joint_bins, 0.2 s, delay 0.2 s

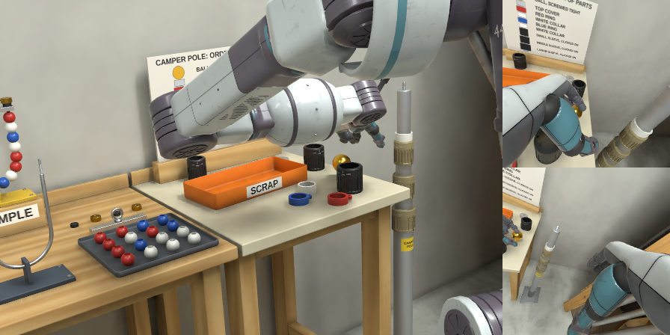R joints 6 106 10 134 70 -56 58, 540 -364 1166, 0 0 -100, 100 0 0, 119, tips 21 -14 152, 30 130 154, 6 130 155. L joints 71 34 -82 112 6 -72 137, 717 -37 941, 41 -58 -70, -80 -59 2, 41, tips 21 -16 153, 21 -100 154, 9 -54 93. Torso joints 526. Camera -815 522 1367, 95 -15 -29, -18 -98 -7

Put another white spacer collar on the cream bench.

126 129 129 128 127 129 129 255 128 128 128 128 128 128 128 128 128 129 112 129 111 129 127 128 87 128 128 128 128 128 128 128 128 128 129
